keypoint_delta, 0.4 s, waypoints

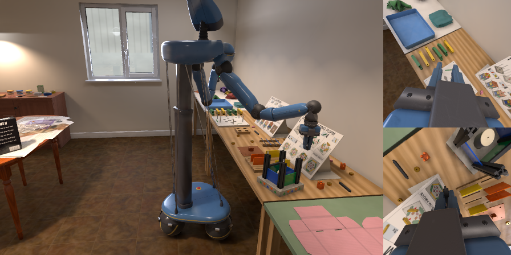R 638 528 1273, 0 100 0, -99 0 17, 11. L 324 329 2435, 46 65 60, 80 0 -61, 26. Base. Camera 1523, 0 31 95, 100 -1 0

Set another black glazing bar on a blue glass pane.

R421455461510496475532498456 L500499499 B500500500
